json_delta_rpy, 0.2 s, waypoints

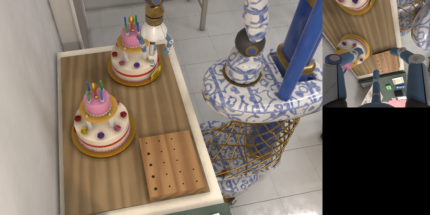R 428 -3 353, 3 0 -100, -66 75 -2, 74, tips 0 -45 146, 39 23 146, -39 23 147. Base. Camera 580 899 1217, -12 -60 -79, -98 19 0

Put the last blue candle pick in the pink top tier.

{"done": true}
